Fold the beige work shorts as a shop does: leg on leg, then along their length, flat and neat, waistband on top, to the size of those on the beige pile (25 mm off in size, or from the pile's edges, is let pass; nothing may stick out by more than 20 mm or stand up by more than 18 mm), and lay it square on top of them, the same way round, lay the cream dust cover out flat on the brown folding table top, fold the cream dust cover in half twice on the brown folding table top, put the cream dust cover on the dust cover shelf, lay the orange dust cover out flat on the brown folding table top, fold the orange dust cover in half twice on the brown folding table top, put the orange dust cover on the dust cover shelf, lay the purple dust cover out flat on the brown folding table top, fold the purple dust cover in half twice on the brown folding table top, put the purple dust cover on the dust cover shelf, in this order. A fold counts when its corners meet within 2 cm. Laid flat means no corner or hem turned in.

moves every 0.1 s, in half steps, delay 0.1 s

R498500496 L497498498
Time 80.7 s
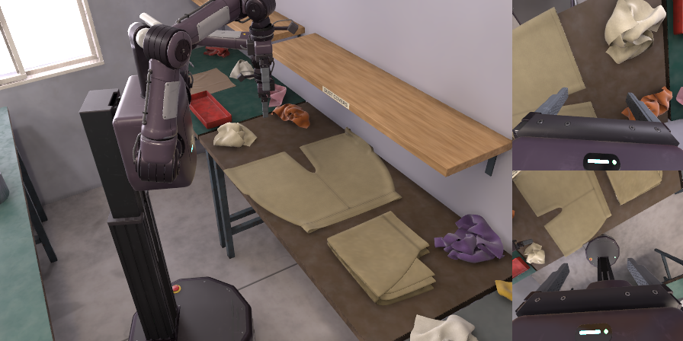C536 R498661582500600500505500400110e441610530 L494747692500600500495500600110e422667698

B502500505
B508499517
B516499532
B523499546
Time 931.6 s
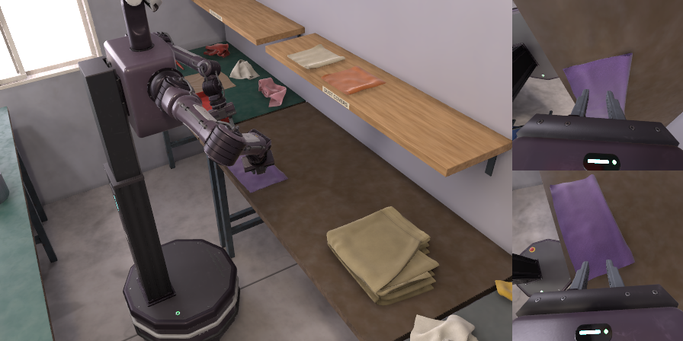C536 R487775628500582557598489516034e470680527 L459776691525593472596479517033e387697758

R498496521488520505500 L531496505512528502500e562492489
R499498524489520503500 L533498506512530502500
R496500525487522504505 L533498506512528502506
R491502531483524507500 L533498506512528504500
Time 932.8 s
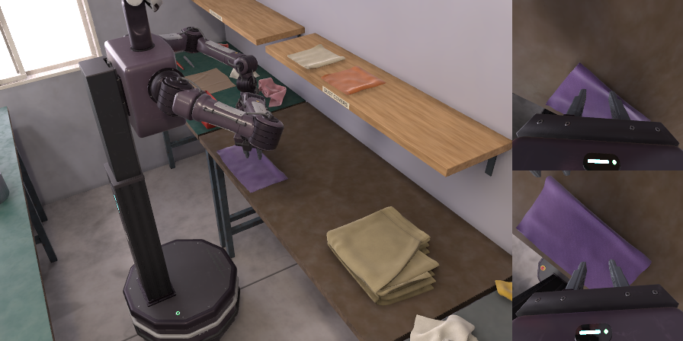C536 R480777653508597522594501465042e497695572 L482777695503599488588492454042e424688745

R489500521492512503500e509498552 L512500504504508502500e523484485
Re505494525 L503498499502504501500
L498498499
hold
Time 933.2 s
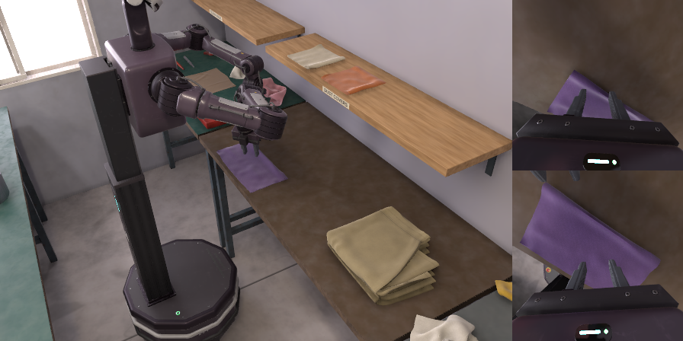C536 R479777657507598516591500458042e499695578 L484777696501600491586495449042e427685743

R498500499
R497500501 B500500499
B500501492
B500501480
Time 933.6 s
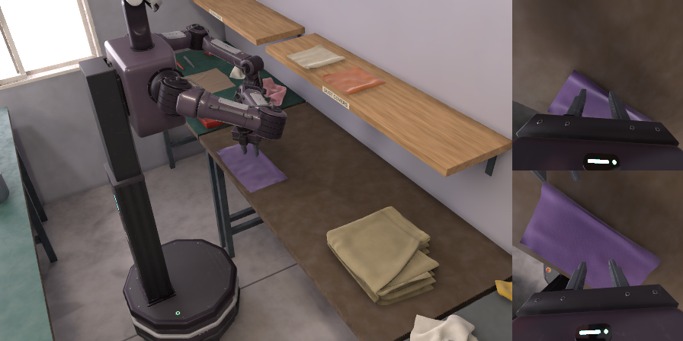C536 R479778656508598516590500457042e498695578 L485777695501600491585495448042e427685742

B499502466
B498503453
B498504442
B499505435
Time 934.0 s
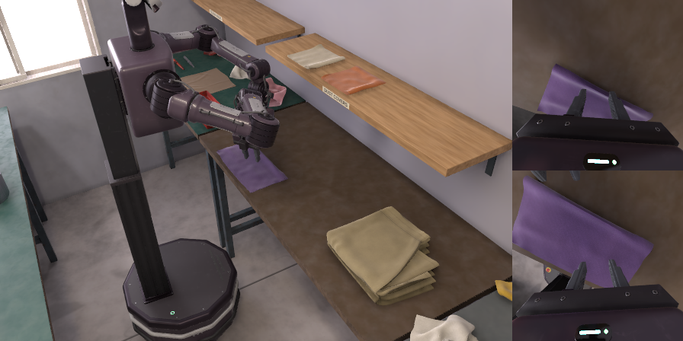C536 R480777644510598515584500445042e489695563 L492777682499600491577495437042e441685736

B499506431
B498505429
B498505430
B498505435
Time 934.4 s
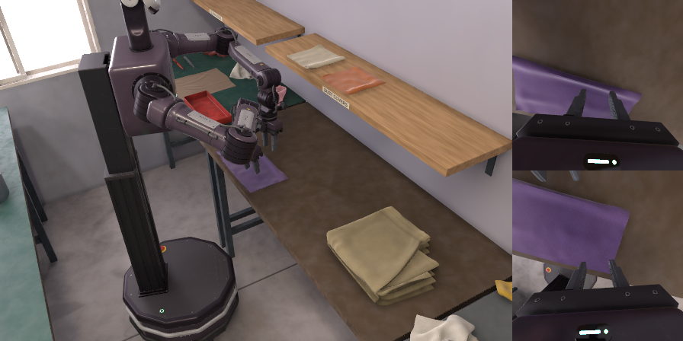C536 R480778625513598512570500428042e470695545 L499777660497600491562495422042e461685724

B499504443
B499503452
B499503464
B499502478
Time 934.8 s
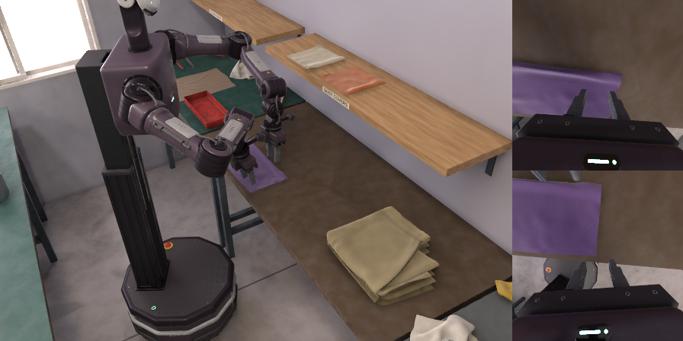C536 R476778612514598510558500419042e455695534 L501777643496600492549495413042e474685713

hold
hold
hold
hold
